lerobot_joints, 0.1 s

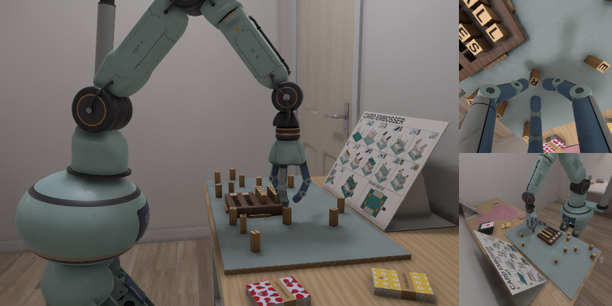R joints 17 28 108 4 36 40, 432 -143 84, -1 0 -100, 49 -87 0, 25, tips 0 -20 147, 18 10 146, -17 10 147. Torso joints 269. Base. Camera 189 -1007 364, 11 98 -18, 99 -12 -3
{"j1.pos": 17.5, "j2.pos": 28.1, "j3.pos": 108.5, "j4.pos": 4.0, "j5.pos": 35.9, "j6.pos": 39.8, "grip.pos": 17, "thumb_x.pos": 0.0, "thumb_y.pos": -20.2, "thumb_z.pos": 146.7, "index_x.pos": 18.0, "index_y.pos": 10.2, "index_z.pos": 146.2, "middle_x.pos": -17.3, "middle_y.pos": 10.5, "middle_z.pos": 146.6, "t1.pos": 269.2, "forward.pos": 0.0, "left.pos": 0.0, "turn_left.pos": 0.0}

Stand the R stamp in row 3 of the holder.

{"j1.pos": 17.5, "j2.pos": 29.1, "j3.pos": 108.8, "j4.pos": 5.0, "j5.pos": 34.6, "j6.pos": 38.4, "grip.pos": 18, "thumb_x.pos": 0.0, "thumb_y.pos": -20.0, "thumb_z.pos": 146.7, "index_x.pos": 18.2, "index_y.pos": 10.2, "index_z.pos": 146.2, "middle_x.pos": -16.7, "middle_y.pos": 9.9, "middle_z.pos": 146.6, "t1.pos": 269.2, "forward.pos": -0.1, "left.pos": 0.2, "turn_left.pos": 0.0}
